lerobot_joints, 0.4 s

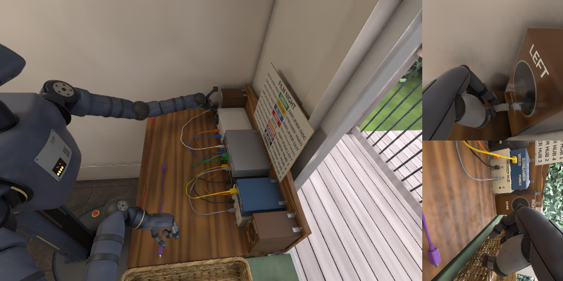R joints 70 50 -98 136 13 -94 49, 453 -208 97, 30 -55 -78, 89 46 2, 16, tips 15 25 124, 15 69 125, 6 44 74, -10 40 66, -21 39 59. L joints 49 26 -7 43 -13 -62 109, 715 570 49, 62 5 -78, 19 -98 10, 0, tips 3 -38 123, 17 -53 126, 7 -43 69, -10 -41 62, -22 -40 56. Torso joints 678. Base. Camera 501 -439 870, 14 66 -74, 99 -12 9
{"right_j1.pos": 70.0, "right_j2.pos": 50.1, "right_j3.pos": -97.7, "right_j4.pos": 136.1, "right_j5.pos": 13.0, "right_j6.pos": -94.2, "right_j7.pos": 48.9, "right_grip.pos": 17, "right_thumb_x.pos": 15.3, "right_thumb_y.pos": 25.1, "right_thumb_z.pos": 124.0, "right_index_x.pos": 15.4, "right_index_y.pos": 68.6, "right_index_z.pos": 125.4, "right_middle_x.pos": 6.3, "right_middle_y.pos": 43.7, "right_middle_z.pos": 73.9, "right_ring_x.pos": -9.7, "right_ring_y.pos": 40.2, "right_ring_z.pos": 65.9, "right_little_x.pos": -20.9, "right_little_y.pos": 38.8, "right_little_z.pos": 59.4, "left_j1.pos": 49.1, "left_j2.pos": 26.4, "left_j3.pos": -6.5, "left_j4.pos": 43.4, "left_j5.pos": -13.2, "left_j6.pos": -61.6, "left_j7.pos": 109.4, "left_grip.pos": 0, "left_thumb_x.pos": 2.6, "left_thumb_y.pos": -38.4, "left_thumb_z.pos": 123.0, "left_index_x.pos": 16.9, "left_index_y.pos": -52.7, "left_index_z.pos": 125.9, "left_middle_x.pos": 6.7, "left_middle_y.pos": -43.4, "left_middle_z.pos": 69.4, "left_ring_x.pos": -10.3, "left_ring_y.pos": -40.7, "left_ring_z.pos": 61.5, "left_little_x.pos": -21.5, "left_little_y.pos": -39.5, "left_little_z.pos": 55.9, "t1.pos": 677.6, "forward.pos": 0.0, "left.pos": 0.0, "turn_left.pos": 0.0}

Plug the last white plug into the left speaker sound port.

{"right_j1.pos": 70.1, "right_j2.pos": 49.8, "right_j3.pos": -97.6, "right_j4.pos": 135.2, "right_j5.pos": 13.4, "right_j6.pos": -93.6, "right_j7.pos": 48.7, "right_grip.pos": 17, "right_thumb_x.pos": 15.4, "right_thumb_y.pos": 24.7, "right_thumb_z.pos": 124.8, "right_index_x.pos": 15.3, "right_index_y.pos": 68.2, "right_index_z.pos": 125.4, "right_middle_x.pos": 6.2, "right_middle_y.pos": 43.8, "right_middle_z.pos": 74.2, "right_ring_x.pos": -9.7, "right_ring_y.pos": 40.2, "right_ring_z.pos": 66.1, "right_little_x.pos": -20.7, "right_little_y.pos": 38.9, "right_little_z.pos": 59.4, "left_j1.pos": 54.1, "left_j2.pos": 24.8, "left_j3.pos": -7.9, "left_j4.pos": 34.1, "left_j5.pos": -14.9, "left_j6.pos": -56.5, "left_j7.pos": 111.0, "left_grip.pos": 0, "left_thumb_x.pos": 16.2, "left_thumb_y.pos": -58.0, "left_thumb_z.pos": 116.8, "left_index_x.pos": 20.0, "left_index_y.pos": -31.6, "left_index_z.pos": 117.1, "left_middle_x.pos": 6.7, "left_middle_y.pos": -43.4, "left_middle_z.pos": 69.1, "left_ring_x.pos": -10.3, "left_ring_y.pos": -41.7, "left_ring_z.pos": 60.5, "left_little_x.pos": -20.7, "left_little_y.pos": -40.6, "left_little_z.pos": 54.4, "t1.pos": 677.4, "forward.pos": -0.1, "left.pos": 0.0, "turn_left.pos": 0.0}
